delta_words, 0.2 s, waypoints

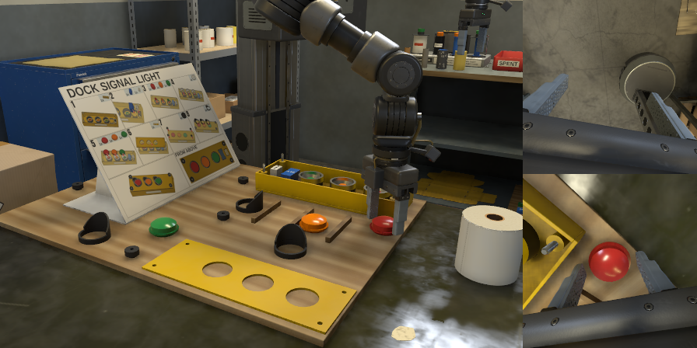R 241 423 889, 0 100 0, 41 0 -91, 70. L 653 175 1600, 0 100 0, -75 0 -66, 110. Base. Camera 458, 0 34 94, 100 0 0

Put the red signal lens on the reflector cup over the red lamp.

R away 1 tipaway 0 close 24 L right 0
